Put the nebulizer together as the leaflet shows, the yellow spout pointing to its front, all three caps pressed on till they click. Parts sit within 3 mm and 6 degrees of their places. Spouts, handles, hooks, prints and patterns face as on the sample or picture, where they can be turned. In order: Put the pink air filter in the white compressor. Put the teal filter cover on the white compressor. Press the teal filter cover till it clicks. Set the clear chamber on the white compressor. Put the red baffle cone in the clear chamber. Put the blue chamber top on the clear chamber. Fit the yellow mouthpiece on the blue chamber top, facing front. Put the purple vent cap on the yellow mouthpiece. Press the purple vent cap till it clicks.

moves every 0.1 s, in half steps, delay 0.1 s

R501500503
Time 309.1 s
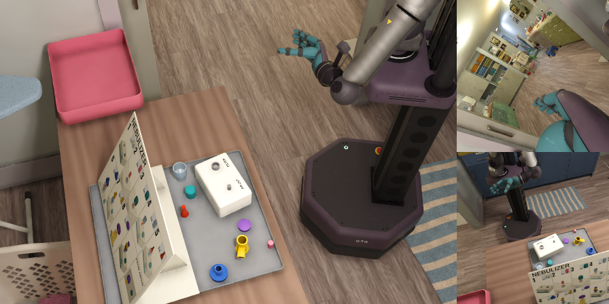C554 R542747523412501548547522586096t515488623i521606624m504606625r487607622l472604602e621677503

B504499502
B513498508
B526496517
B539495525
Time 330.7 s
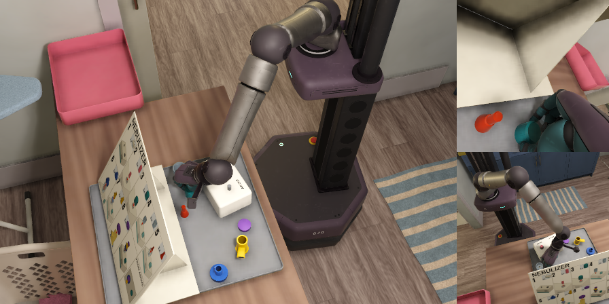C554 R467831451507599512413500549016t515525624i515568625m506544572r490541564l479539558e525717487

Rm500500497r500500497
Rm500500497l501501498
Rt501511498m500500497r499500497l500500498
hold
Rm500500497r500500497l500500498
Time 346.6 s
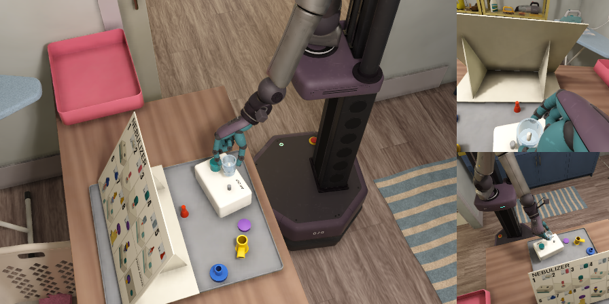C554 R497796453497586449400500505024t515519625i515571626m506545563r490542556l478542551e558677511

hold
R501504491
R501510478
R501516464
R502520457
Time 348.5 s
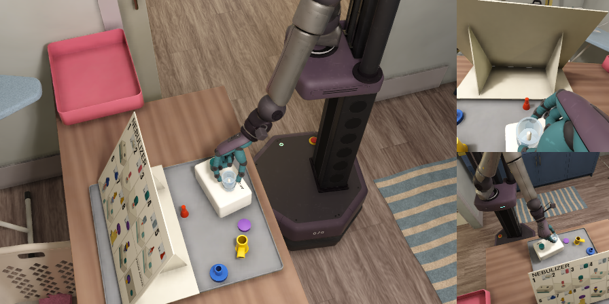C554 R497804445497586449400500505024t516519624i516571625m506545563r490543556l478542551e556684501

R502504501t500497500i500503500
R506498492503500500500t500495500i500504500
R509490477506500499500e548508481
R515488459508500499500t500499500i500504500m500500501r500499501l500500501e585522465
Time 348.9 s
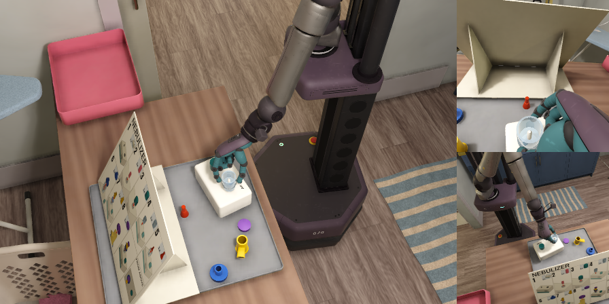C554 R497805445497586450400500505029t516515624i516575626m506545563r490543556l478542551e556684501

R521492446510500500500t499501500m500499505r500498503l501498503e625546447
R521500446510500500500t499501500m500499506r501497504l500499503e621558444
R519506452m500500506r500499506l501498505e597556451
R515516469504498501500i499500500m500500506r500500505e562548461
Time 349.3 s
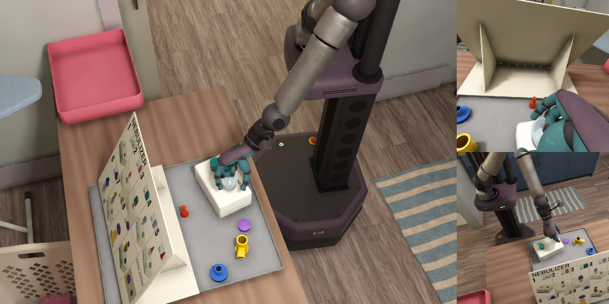C554 R500804437498589455400500506031t516515624i516578626m506544568r490540559l478540554e572689494

R509526484r500501505l501499504e538544468
R507538490r500500504e509534474
R508544489r500500504
R509548487r500499504
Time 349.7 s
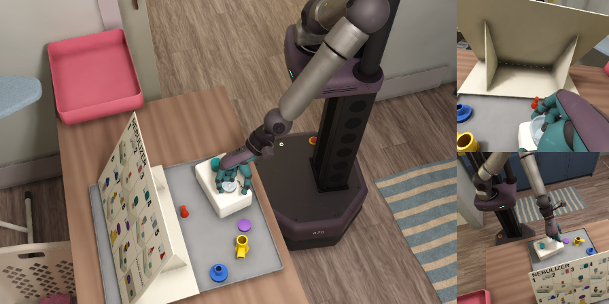C554 R500805436496590456400498505031t516515624i515578626m506544572r490541564l479539558e580695490

R510554483
R512562484
R514566481
R517568480498498489500
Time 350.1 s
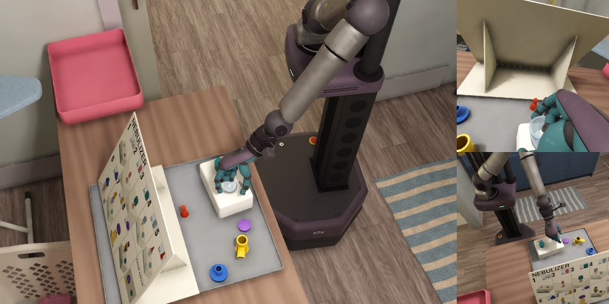C554 R499806436493590456400495506031t516515624i515578626m506544570r490540563l479539558e579697488

R496504495500500500500t500501500m501500504r500500506
hold
Rm501500505r499500506
Rm500500505
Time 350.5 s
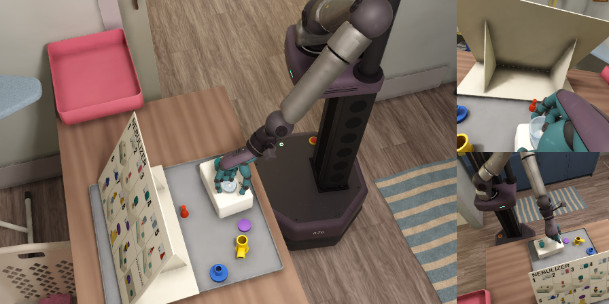C554 R499806436491590458400493505030t516516624i515578626m507544570r491539564l479539559e582698488

Rm500500505
hold
R501506496r500502504
R501504496r500502503
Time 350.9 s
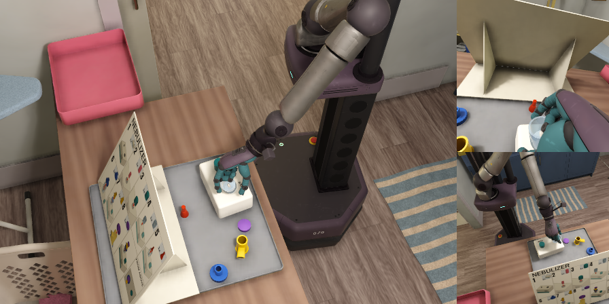C554 R498806436491590457400493506030t516516624i515578626m507543573r490539566l479539559e580696489

R501502498m499501503
Rr500501502
R500500500t499501500i500498500m499501503r500501502l500500501
R499500504t499505500i500494500m500500501r500500501
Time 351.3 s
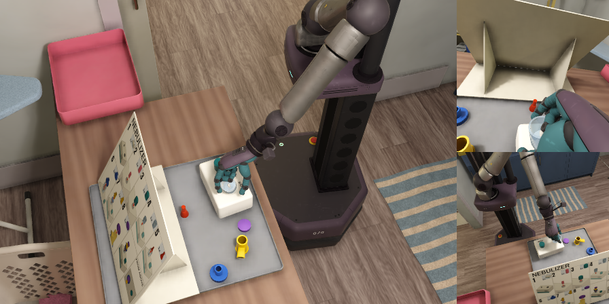C554 R499805436492590457400494506030t516516624i515578626m506543575r490540567l479539559e580696489

R499500509m500500499r500500499
R497500515i500494500m500500499
R496500519t500504500i500495500r500500499
R498498520t500504500
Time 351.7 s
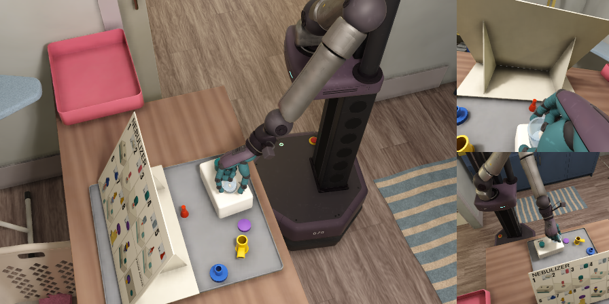C554 R499805437492590457400494506023t515520624i515572626m506543574r490540566l478539560e578694490

R500498520t501500500
R501498516t501503499i501494498m500500499r500500499l500500499
R502500511t500501500i500499499m500501500r500499500l501500500
Rm500500501r500500501
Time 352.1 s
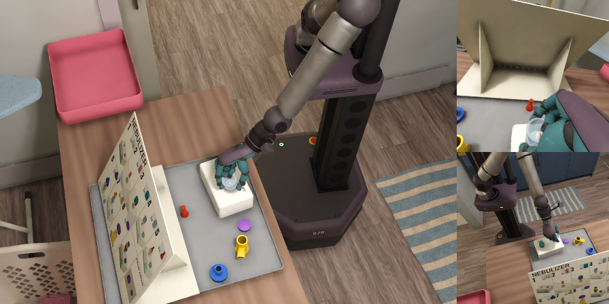C554 R498805439493590457400494506018t516523624i516569625m506543574r490540566l478539559e575692492

Rm500500501r500500501
Rt500502500i500498500r500500499
Rt500503499i500496499m500500497r500500497l500500498
Ri500497500
Ri500496500m500500497r500500497l500500497
R499500504i500497500m500500497r500500497
Rt500503500m500500497r500501498l500501498
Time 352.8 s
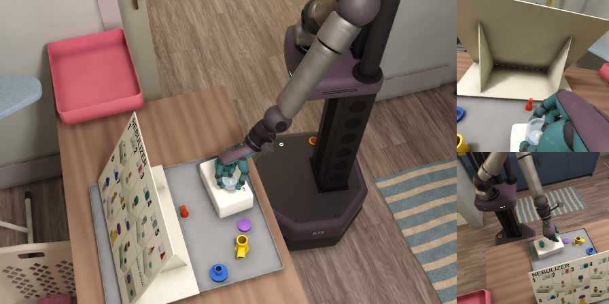C554 R498805439493590457400495506016t515525624i516568625m506544572r490540564l479539557e574691492

R499502504i500497499r500501498
hold
Rm500500499
hold
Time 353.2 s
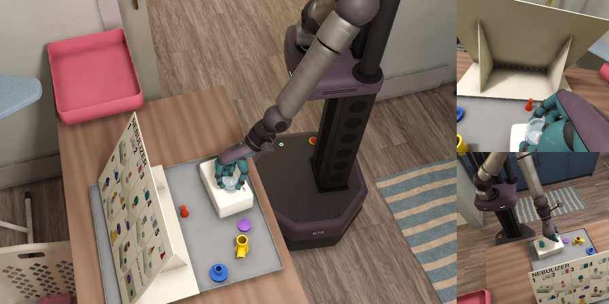C554 R498805440493590457400495506016t516525624i516568625m506544569r490541561l479540555e574691492

Rt499504499i500496499r500501499l500500499
Rt499506499i500495499m500500499
Rm500501498r500501498l500500498e486494502
Rt499507499i500494499r500501498l500501498e464486509
Rt499506499m500501498e446480517
Rt499505499i500495499e435478522
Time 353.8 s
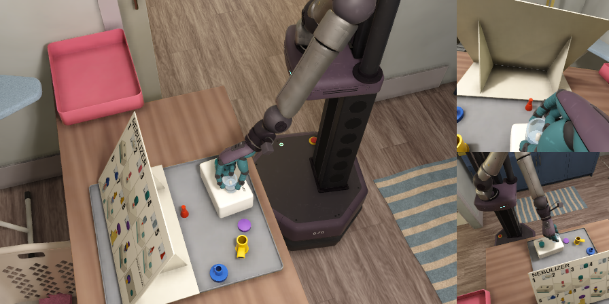C554 R498805440493590456400495506015t516526624i515568625m506544566r490542559l478541553e572690493

Rt499503499i500496499e431480524
R500498503t499502500i500498500m500499501r500499501l501499501e436484523
R500498503t499501500i500499500m500499503r500499502l501499502e457490516
Rr500499503l501499503
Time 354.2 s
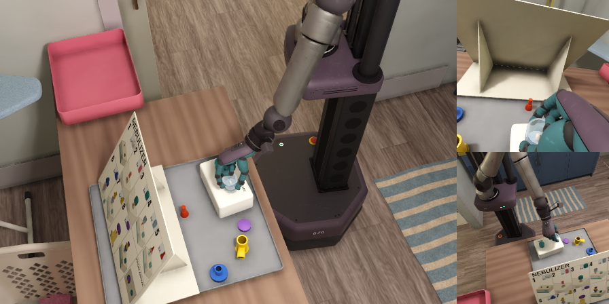C554 R498805440493590457400495506016t516525624i515568625m506544566r490542559l478541553e561687497

Rt499501500i500499500m500500503
Rm500500503r500500502
Rt499501500r500500502l500500502
Ri500499500m500500502
Rm500500502
R504500505t499500500r500499501l500499501
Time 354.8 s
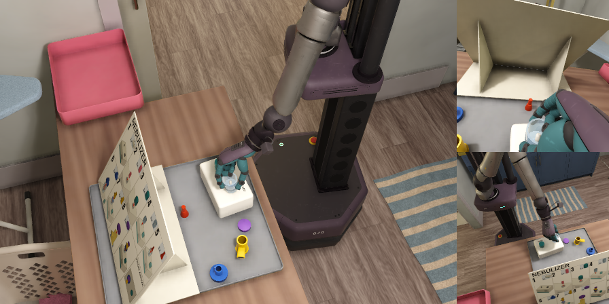C554 R498805440493590457400495506017t516524625i515568625m506544570r490541563l479540557e558686498

R506500509
hold
Rm500500501r500500501
R504500505
hold
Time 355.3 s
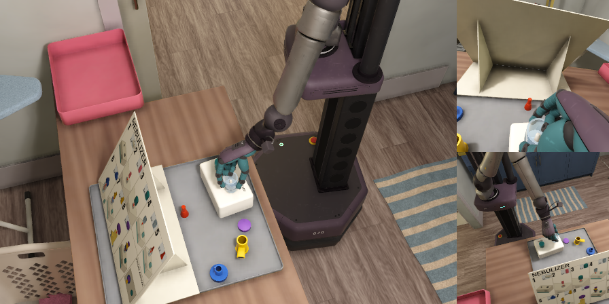C554 R499805441493590457400495506017t516524625i515569625m506543572r490540564l478539558e558686498

hold
Ri500499500
R503502502t499500500i500499500
Rt500498500i500502500
R503500502t500496500i500504500
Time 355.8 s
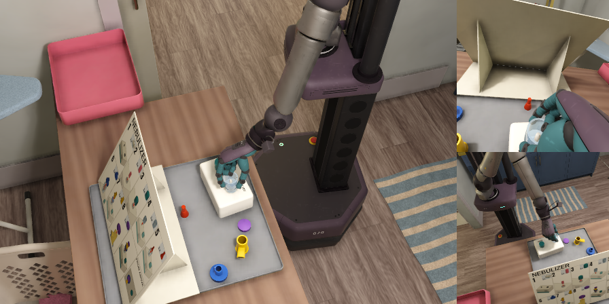C554 R499805441493590457400495506017t515524625i516569626m506543573r490540565l479539558e559686498

R503490500500502500500t500492500i500508500
R503480492500506497500t500491500i500511500m500500501r500500501l500500501
R503480482498512496500i500507500
R506488475498516496500t500497500
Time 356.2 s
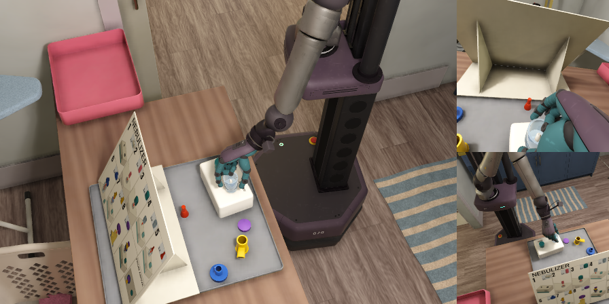C554 R499805440492590457400495507028t515517625i516576626m506543573r490540565l478539558e559685499

R507496470498520496500m500500501e508512486
R508500471499522494500e502514484
R509500474499518494500
R508500481499514494500
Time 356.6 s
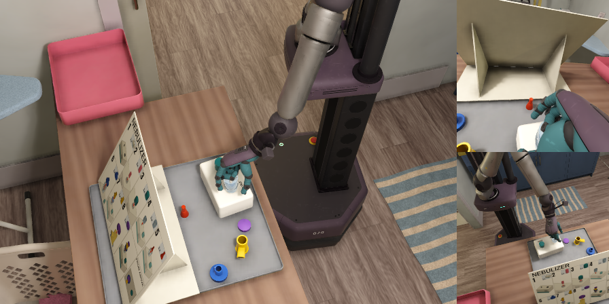C554 R500803436490590457401498517032t515514625i516580626m506543574r490540566l478539559e561686498

R505500489500510497500
hold
hold
hold
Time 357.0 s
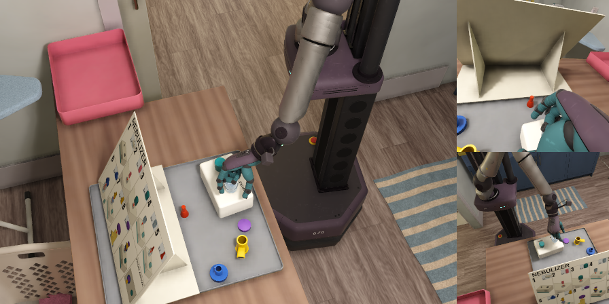C554 R501804433489590457403500524032t515514625i516580626m506543574r490540566l478539559e560687496

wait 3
R502498501
hold
hold
R502506501
R502514501
R502520501
R502520501
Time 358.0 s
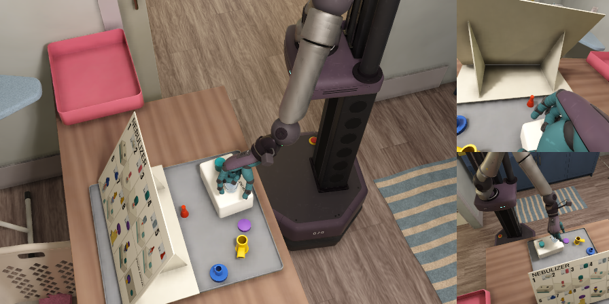C554 R501804433489590457403500524032t515514625i516580626m506543574r490540566l478539559e560688496

R500520503l501500501
R502524501498500499500
R502522501
hold
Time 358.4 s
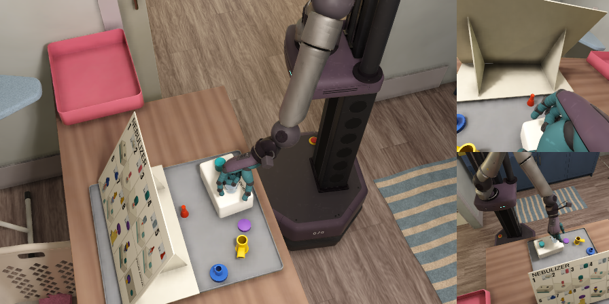C554 R501807433489590458403499524032t515514625i516580626m506543574r491540566l479539559e560689494

Rr499500501
hold
Rl499501501
hold
R502512501m499501501
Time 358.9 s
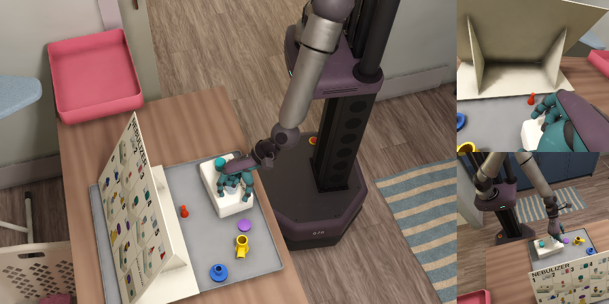C554 R501808433489590458403499524032t515514625i516580626m506543574r490540566l479539560e560690493

R502520501
R500526500
R500534500r501500500
R500540500
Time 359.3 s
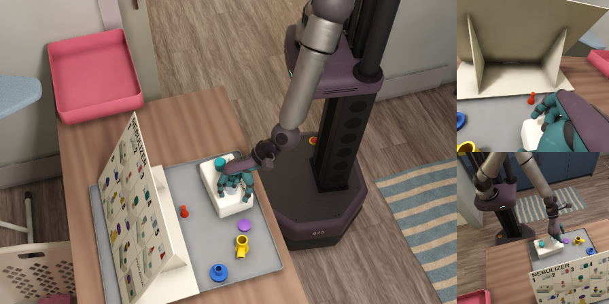C554 R501808432489590458403499524032t515514625i516580626m505544574r490540566l479539560e560691493

R499544502
R502546501m501500503r500499501l499500500
Rl499500501
hold
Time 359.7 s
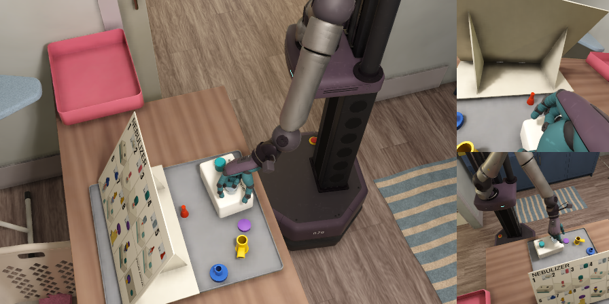C554 R501809432487591460403497524032t515514625i516580626m505544572r491540565l479539559e559692492

Rm501501505r499500502
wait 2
R502526501t500512500i500488500m501500504
R502506501m501500503r500501501
R502480501t500511500i500488500l501500500e506482516
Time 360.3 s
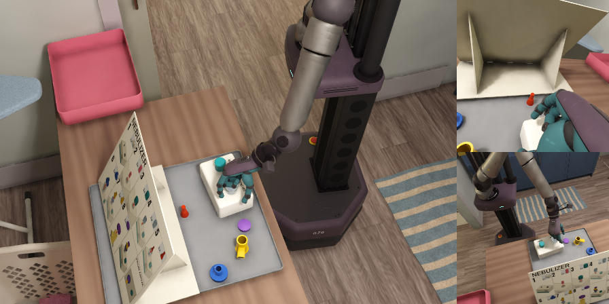C554 R500809432487591460403497524030t515516625i516578626m506544572r490540565l479539559e559692492

R496454502t500505499i500495499m500500501l501500499e502468531
R474440509490502497500t500509498i500491498m500500498r500500497l500500497e496464536
R448440517t501512497i501489497m500500497l500500497
R416474528492506501500m500500497r500500497
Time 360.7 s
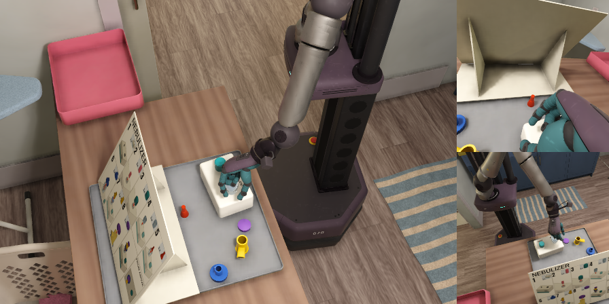C554 R500804432489590458403499524011t515528624i516565625m506543573r490540565l479539559e559688496

R391508535492506501500t499495501i499505501m500500502r500500502l500500502
R382538538490508503500t499491502m500500502r500500502l500500502
R384554538490508503500e471558447
R401556535492508501500m500500501r500500501l500500501e477564446
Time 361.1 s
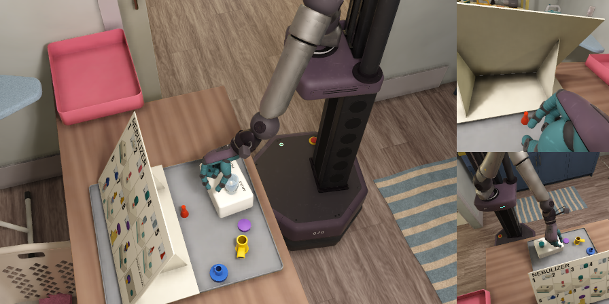C554 R484803437487588454404500527007t515531624i516563624m506543573r490540565l478539559e554689496

R420554529493506503500m500500501r500500501e477560454
R442542522494504501500e476548468
R461532516496504502500e476534478
R477518511
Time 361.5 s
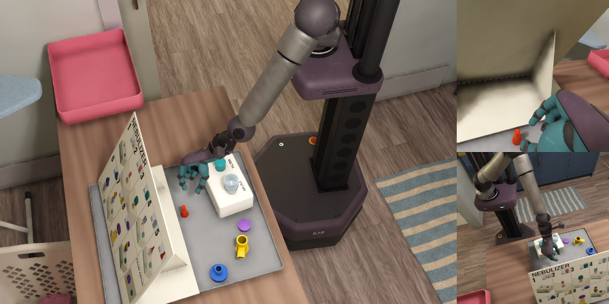C554 R470810441485586452405500530013t515527624i515566625m506543574r490540566l478539559e550698489

hold
hold
hold
hold
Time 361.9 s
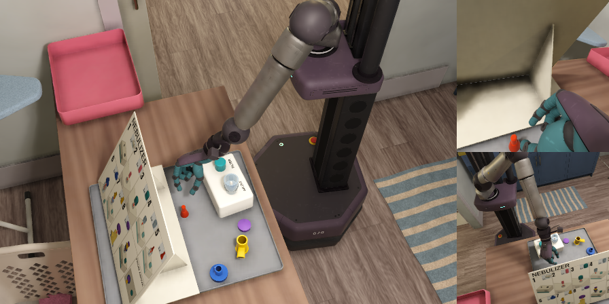C554 R466814442484585451405500531013t515527624i515566625m506543574r490540566l478539560e547700487

R498510496
R494524488
R492540480
R491548474
R491546474
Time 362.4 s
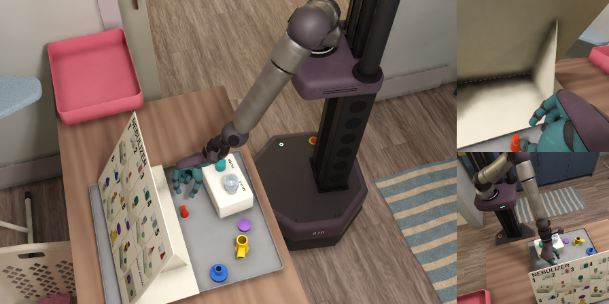C554 R465817440484585451405500531013t515527624i515566625m506543574r490540566l478539560e546703486

R492542477
R496532482
R497526488
hold
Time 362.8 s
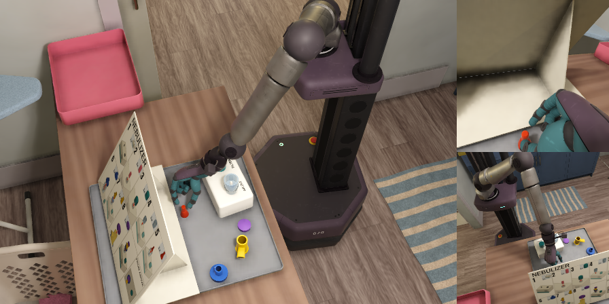C554 R464824436484585451405500531013t515527624i515566625m506543574r490540566l478539560e544710482

R500506497
hold
hold
hold
